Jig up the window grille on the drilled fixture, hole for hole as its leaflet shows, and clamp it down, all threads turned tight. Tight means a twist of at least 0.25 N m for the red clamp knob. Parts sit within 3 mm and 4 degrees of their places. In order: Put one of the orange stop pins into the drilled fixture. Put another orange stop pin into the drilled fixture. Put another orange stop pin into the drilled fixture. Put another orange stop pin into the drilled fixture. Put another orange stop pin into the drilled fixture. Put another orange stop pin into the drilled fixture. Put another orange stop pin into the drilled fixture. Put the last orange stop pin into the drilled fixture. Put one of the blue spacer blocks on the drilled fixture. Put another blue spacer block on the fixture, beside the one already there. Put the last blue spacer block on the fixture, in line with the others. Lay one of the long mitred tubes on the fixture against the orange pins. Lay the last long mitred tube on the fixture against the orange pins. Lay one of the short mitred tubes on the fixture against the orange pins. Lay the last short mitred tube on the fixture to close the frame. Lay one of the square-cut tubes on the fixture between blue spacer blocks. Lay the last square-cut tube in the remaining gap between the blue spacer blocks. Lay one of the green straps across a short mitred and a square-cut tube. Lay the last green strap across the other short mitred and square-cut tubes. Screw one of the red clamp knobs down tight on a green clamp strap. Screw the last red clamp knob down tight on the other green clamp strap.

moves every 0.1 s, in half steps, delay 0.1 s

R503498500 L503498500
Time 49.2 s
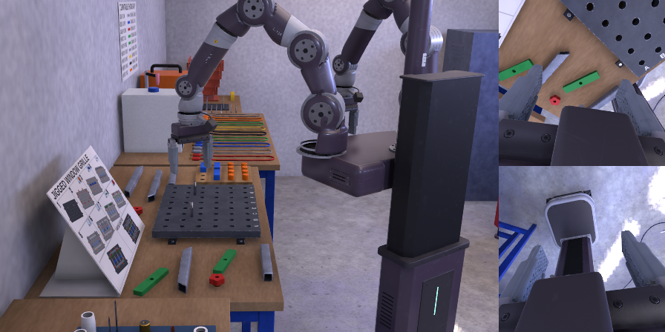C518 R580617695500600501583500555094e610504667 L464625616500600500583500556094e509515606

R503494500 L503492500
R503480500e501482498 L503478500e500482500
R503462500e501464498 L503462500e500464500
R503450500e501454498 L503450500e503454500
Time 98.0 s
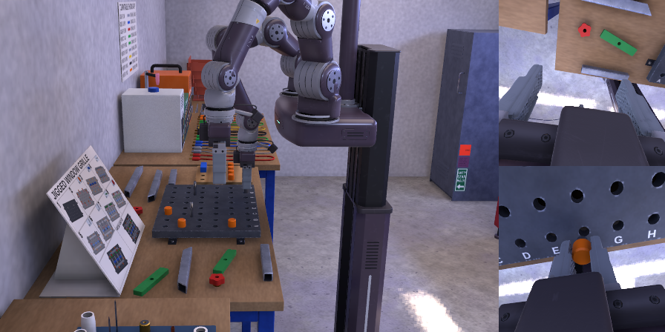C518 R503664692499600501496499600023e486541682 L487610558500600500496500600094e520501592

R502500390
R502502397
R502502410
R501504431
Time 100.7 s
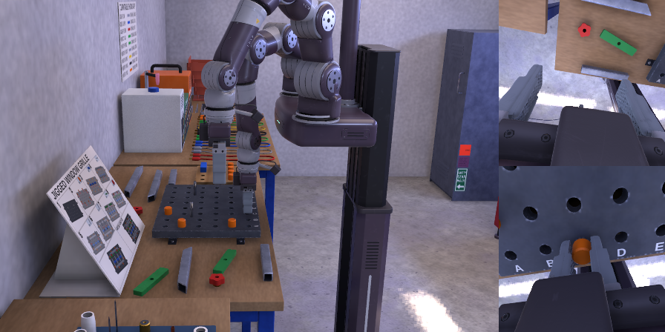C518 R505672658500600499496501600023e503545658 L487610559500600500496500600094e520501592

R502506501
hold
hold
hold
R503498502500500500511
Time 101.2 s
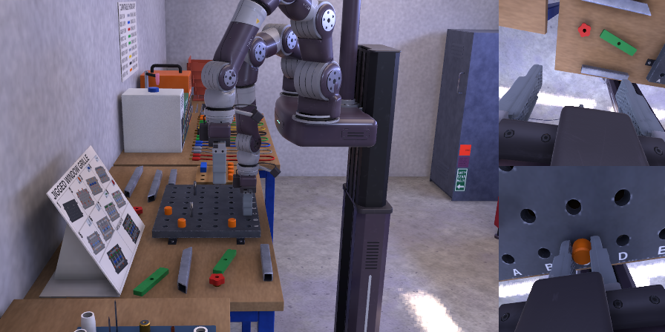C518 R505674658500600499496501600023e503547658 L487610558500600500496500600094e520501592

hold
hold
hold
R502490501
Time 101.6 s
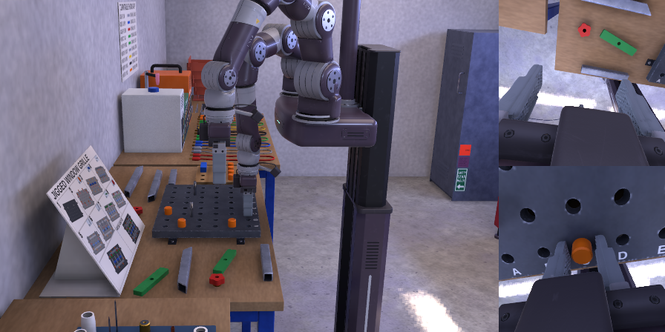C518 R505673658500600499496500600034e503546658 L487610559500600500496500600094e520501592

R500476503
R499456514
R497438535
R493442564500500500506
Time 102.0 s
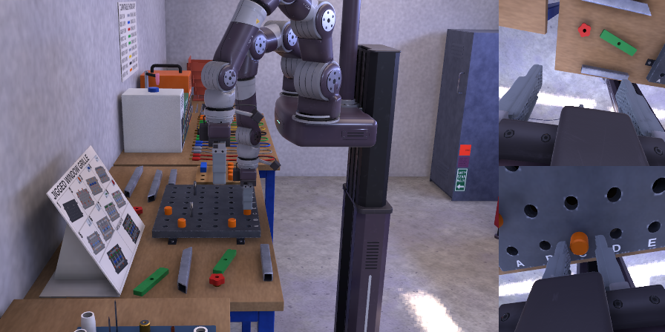C518 R504667660499600499496501600034e503541659 L487610558500600500496500600094e520501592

R490466592e450472555 Le500502500
R486488607
R484496613
R484498613
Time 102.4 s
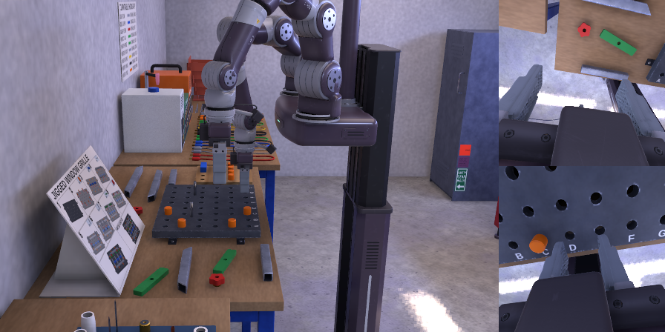C518 R501660679500600499496501600040e493534671 L487610559500600500496500600094e520501592

R487500612
R488500613
R487500612
R484500613
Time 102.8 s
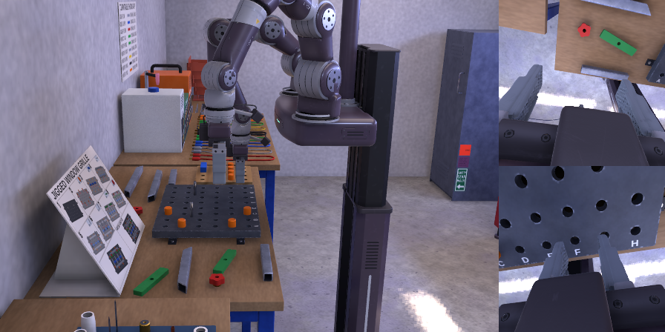C518 R497660703500600499496501600040e480536696 L487610559500600500496500600094e520501592

R484500613
R484500613
R484500613
R484500613
